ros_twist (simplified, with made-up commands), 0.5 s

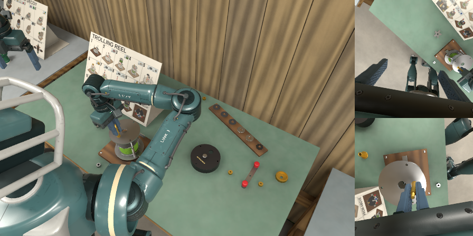R 370 -88 183, -8 -16 -98, -91 42 0, 10. L 438 208 415, -1 0 -100, 0 -100 0, 110. Base. Camera -223 -403 990, 64 9 -77, 11 -99 -3

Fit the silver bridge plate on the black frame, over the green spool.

right_twist: {linear: {x: 0.000, y: 0.002, z: -0.019}, angular: {x: 0.00, y: -0.01, z: -0.02}}
right_gripper: {position: 0.006}
left_twist: {linear: {x: 0.000, y: 0.000, z: 0.000}, angular: {x: 0.00, y: 0.00, z: 0.00}}
left_gripper: {position: 0.110}
cmd_vel: {linear: {x: 0.000, y: 0.000}, angular: {z: 0.000}}
